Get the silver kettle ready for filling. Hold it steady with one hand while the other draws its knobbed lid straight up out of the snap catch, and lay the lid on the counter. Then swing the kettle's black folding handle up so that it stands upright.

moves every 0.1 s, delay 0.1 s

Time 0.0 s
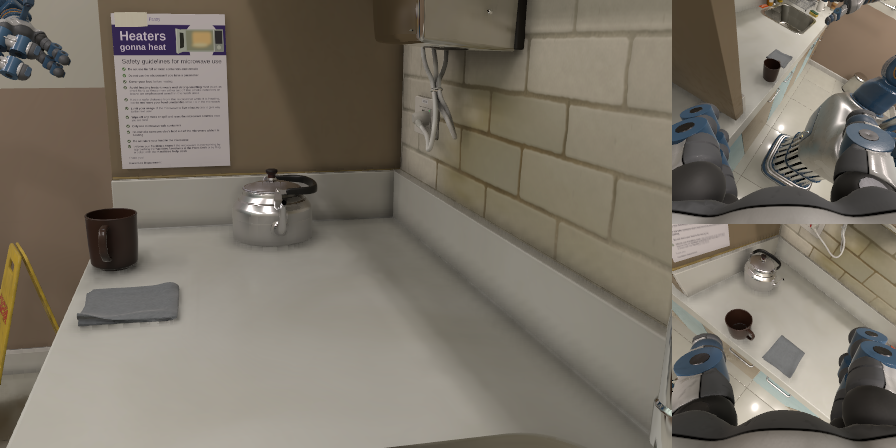C514 R392505482570552549568473431115t500428616i515570617m485570617e288436456 L344501612546545424428469438115t500572616i515429617m485429617e279435601

hold
R503501504t500505500i500494500m500494500 L502504494500500502500
R509503509499500501500t500511500i500488500m500488500 L505509486499501506500
R516505516498500501500t500511500i500489500m500489500 L509516476499502511500
R522507522497500502500t500510499i500490499m500490499 L513523467499502515500
R525509526497499502500t500510499i500490499m500490499 L516526461499501516500
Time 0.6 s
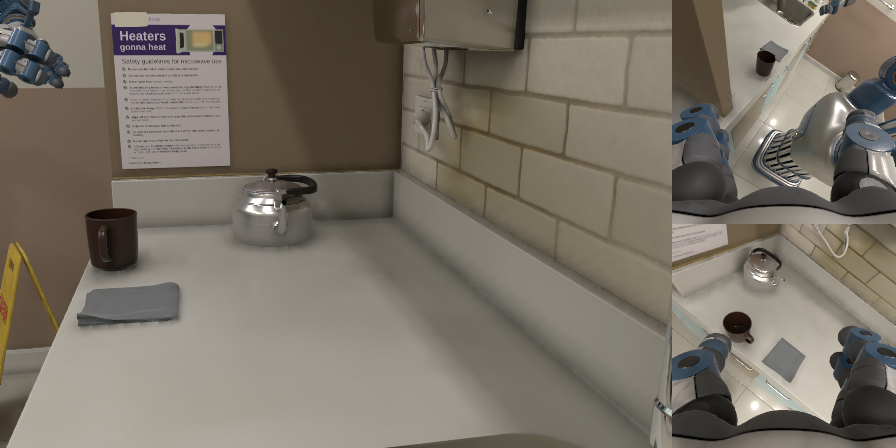C514 R398507489569554547568472432096t500440616i515558618m485558618e296435455 L348508602537551422432458440115t500572616i515429617m485429617e281436602

R527509528497499502500t500511500i500489500m500489500 L517526460500500516500
R528509529496500502500t500511500i500488500m500488500 L518526460502499515500
R528509529496500502500t500512500i500488500m500488500 L519526461504498513500
R528510529497500502500t500511500i500488500m500488500 L521526461506496511500
R528509530497499501500t500511500i500488500m500488500 L524525462507494509500
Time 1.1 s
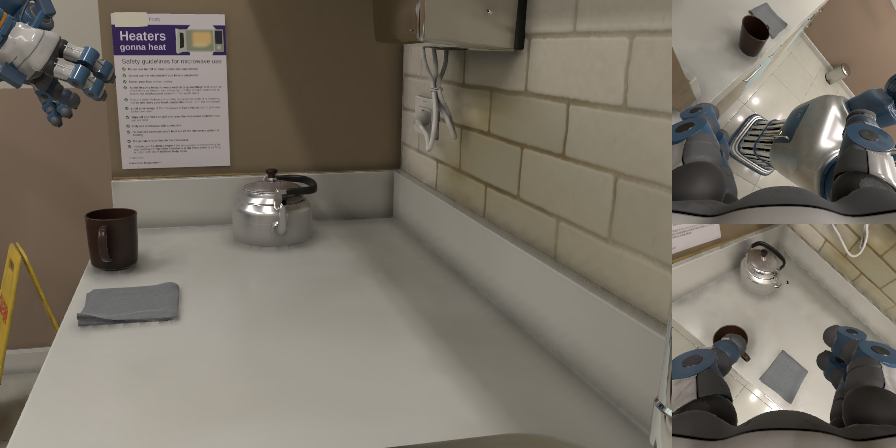C514 R414512505566560544570471435065t500455616i515543618m485543618e318435458 L358523580524563426447444436115t500572616i515429617m485429617e289437605

R527509530496499501500t500512500i500488500m500488500 L527524464508492507500
R527510530496500502500t500512500i500488500m500488500 L529523465509490505500
R525509528497500502500t500510500 L529521469509489503500
R522508524498500501500t500506498i500495498m500495498e524503529 L528518475508489501500
R520507523498500501500t500503500i500497500m500497500e517500542 L528516478508489499500
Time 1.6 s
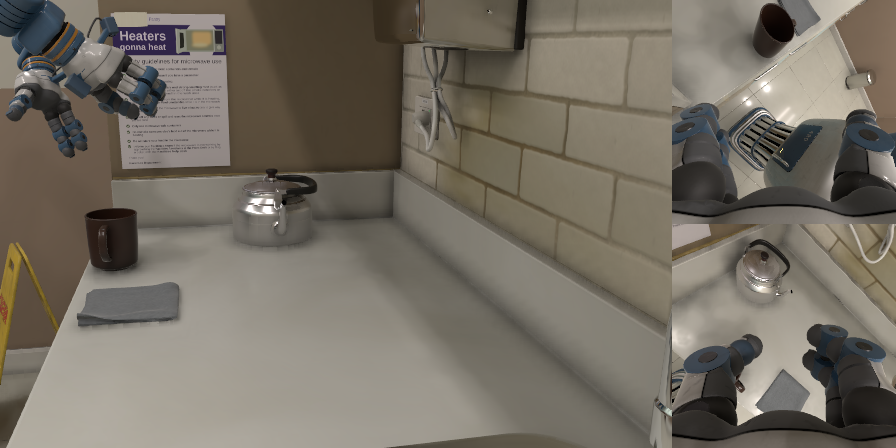C514 R428519520564565541571470437037t500469616i515529617m485529617e337439468 L373535562529575441465451420115t500572616i515429617m485429617e303440606

R521507527497499502500t500503499i500498499m500498499e516502549 L533516479510486497500
R523509530497500502500t500509497i500493498m500493498e518506552 L539518480511483495500
R525511531497500502500t500502500i500498500m500498500e517510553 L545517482512481492500
R525512531497500502500t500504499i500496499m500496499 L547516486513480490500
R523512532497500502500t500498501i500501501m500501501 L548513492513479487500
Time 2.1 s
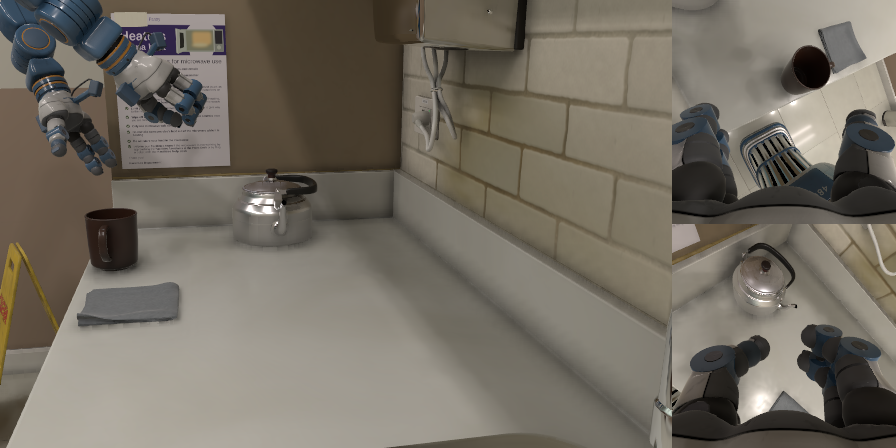C514 R441524536561570538573469440028t500475615i515525616m485525616e346443497 L394545551551580469488471405115t500572616i515429617m485429617e323443594

R523512532497500501500t500501500i500499500m500499500 L549511498513479484500
R523513532496500501500t500498501i500501501m500501501 L548509505514480482500
R523514532497500502500 L548508510514482481500e537523467
R523513533497499502500 L546505514514484479500
R523513532497499501500 L544503518514487477500
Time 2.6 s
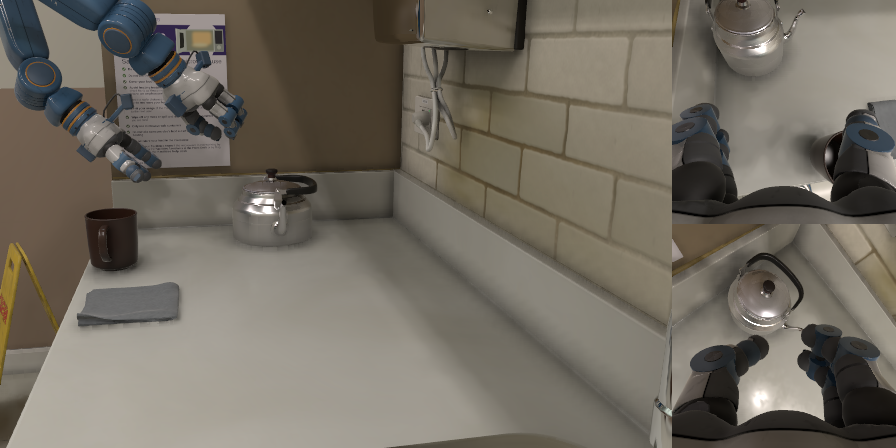C514 R454531554558575534575468442029t500473615i515525617m485525617e354458522 L420550553579560510517494402115t500572616i515429617m485429617e343453576

R522513532497500501500 L543503521514490476500
R522513532497500502500 L541503524514493475500
R521512530497500502500 L537503523514497476500
R518511525498500501500 L532504521514500478500
R512507519499500500500 L522503517511502483500
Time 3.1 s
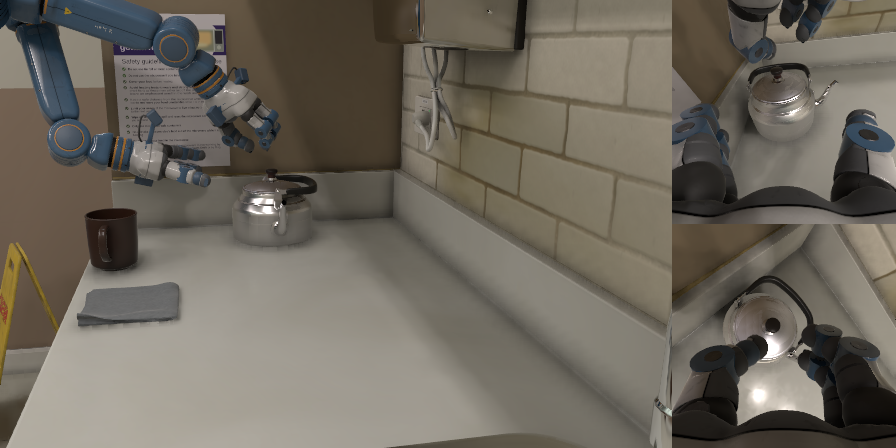C514 R466539570555579529577468444030t500473616i515526617m485526617e363482533 L441552563595517528527508404115t500572616i515429617m485429617e358474568

R507503512 L513502511507502489500
R504500507 L507500506504501494500
R502500503500499500500 L503500504503500496500
L501500503
R500500500
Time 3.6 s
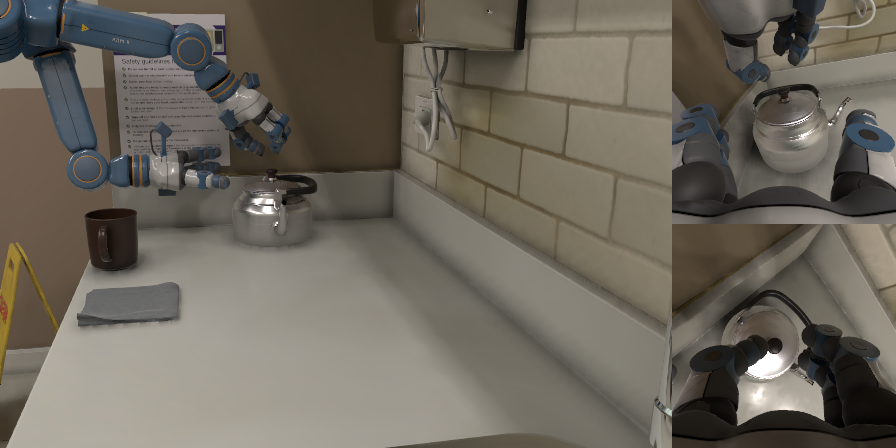C514 R468540574554579529577468445030t500473616i515526617m485526617e366488533 L445553566596503527526512404115t500572616i515429617m485429617e362481567

hold
hold
hold
hold
hold
R499498500
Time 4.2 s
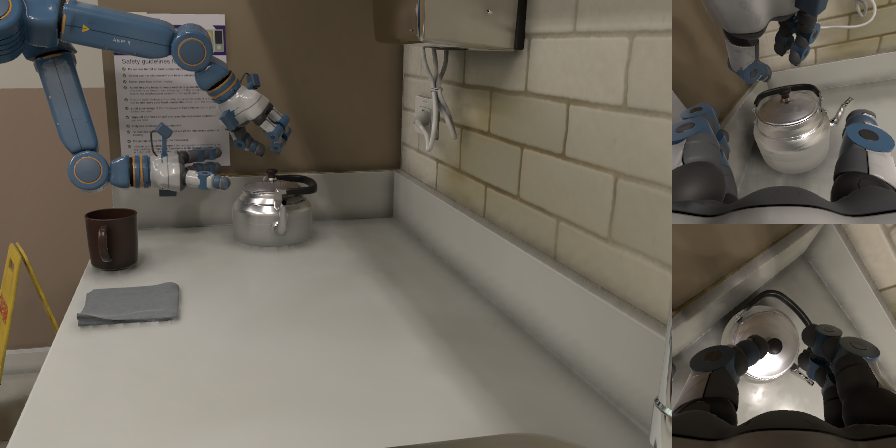C514 R468540574554579529577467445030t500473616i515526617m485526617e366488533 L445553567596503527526512404115t500572616i515429617m485429617e362481568

hold
hold
hold
R501503500501502501500 L508504502
R502507500502504502500 L516510504
R503511500502505502500 L522515505
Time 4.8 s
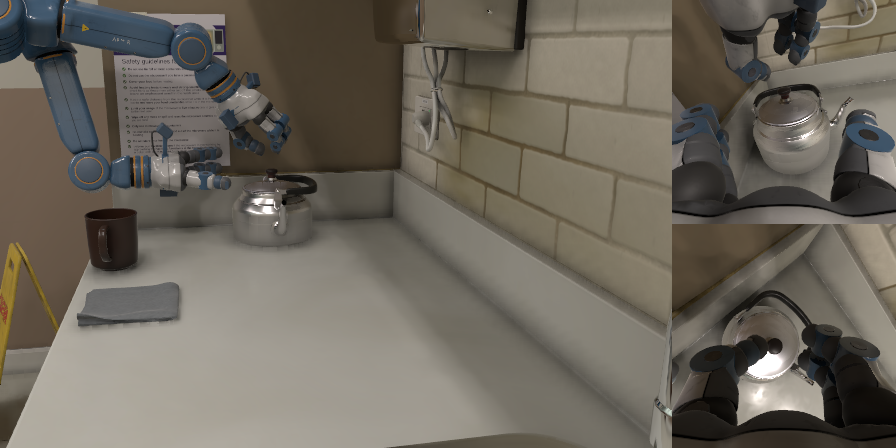C514 R468541574554579529576469443030t500473616i515526617m485526617e367490533 L447554567596503527526512404115t500572616i515429617m485429617e363485568

R503512501502504502500 L524516505
R501513501502503502500 L521516505
R500513500 L517516504500499500500
R500511500 L511515503
R500509500 L506513502
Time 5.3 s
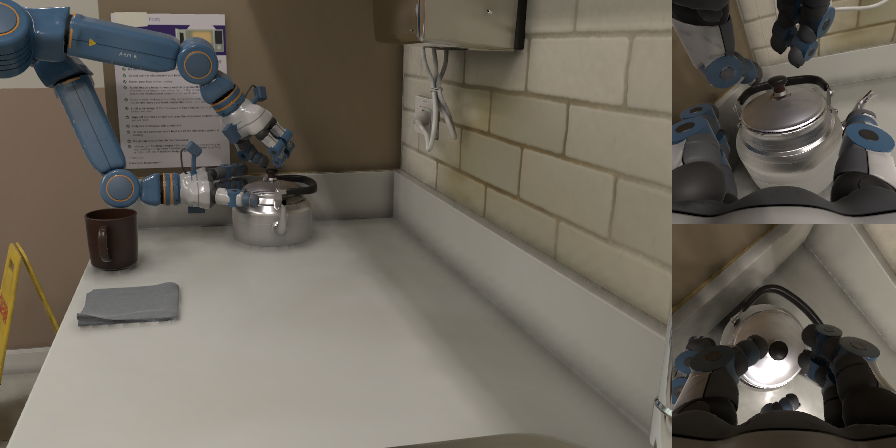C514 R470548574553580528574473438030t500473616i515526617m485526617e369495532 L459563570596503528527512405115t500572616i515429617m485429617e366497568

R499507500 L502509501
R499506499 L500507500
R499503500 L500504500
R500501500
hold
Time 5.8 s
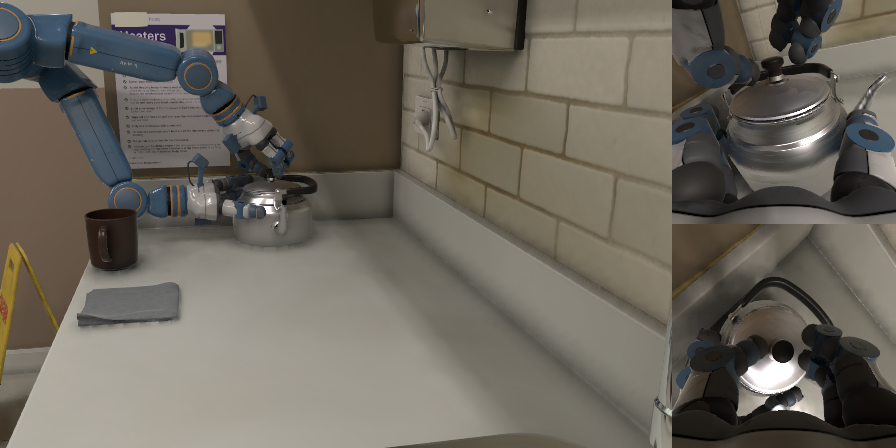C514 R470551574553580528574473438030t500473616i515526617m485526617e369496533 L460567570596503528527512405115t500572615i515429617m486429617e367501568

hold
R500501500t500502500i500498500m500498500
R500502500t500508500i500492500m500492500 Lm498502501
Rt500505500i500496500m500496500
Rt500503499i500497499m500497499 Lt500499501
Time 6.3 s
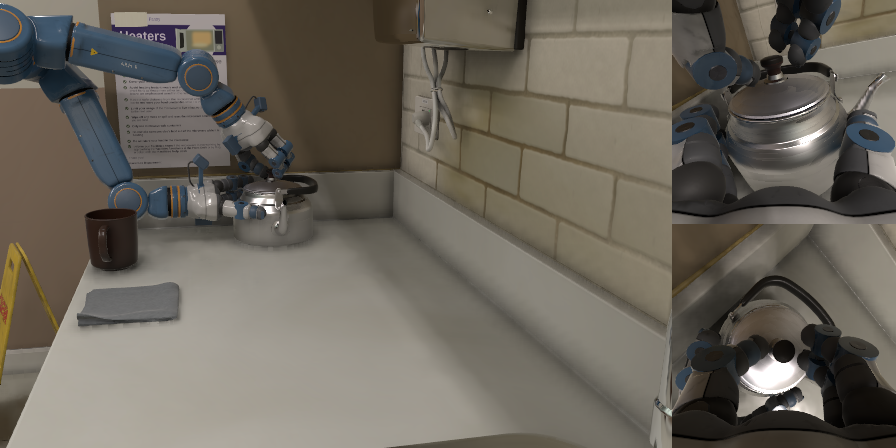C514 R470552574553580528574473438023t500477616i515523618m485523618e369496533 L460567570596503528527512405115t500573615i515429617m486428617e367501568

Rt500500501i500496500m500496500 Lm498503501
Rt500499500i500495500m500495500 Lm498503501
hold
Rt500502500i500499500m500499500 Lm498503501
Rt500506498i500497498m500497498 Lt500498501
Rt500509496i500495497m500495497
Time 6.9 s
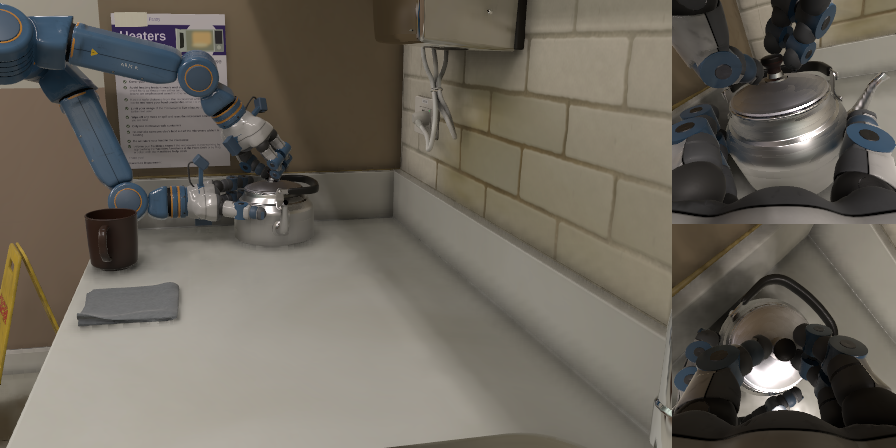C514 R470552574553580528574473438017t500478616i515517617m485518618e369496533 L460567570596503528527512405115t500572615i515429617m485429617e367501568

hold
R500499501t500504498i500499499m500498498 Lm498502502
R501500501t500498500i500504501m501502500
R502500501t500495502i500508502m501505501
R502500501t500494502i499508502m501505501 Lm498504501
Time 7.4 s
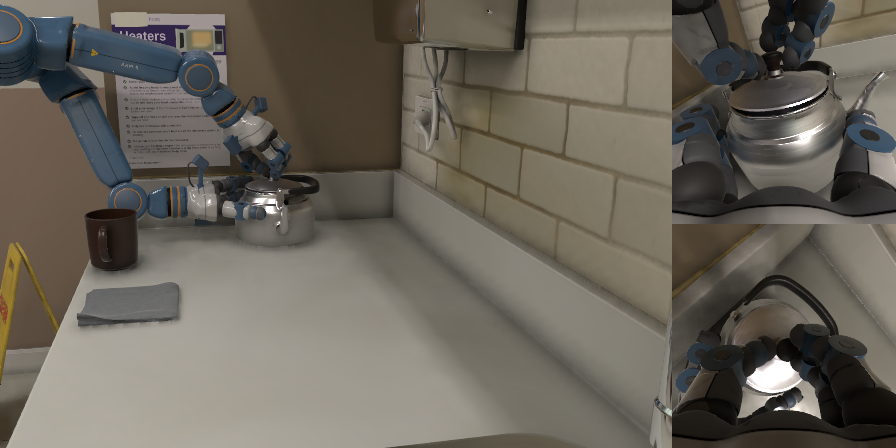C514 R470552574553580528574473438014t500481615i516516616m484518617e370498532 L460567570596503528527512405115t500571616i515429617m484428617e367501568

Rt500495501m501505500 Lm498502500
Rm500502500 Lm499502500
Ri500501500m500501500 Lm499503500
Rt500499500 Lt500499500m499503501
R500499501t500503500i500497500m500498500
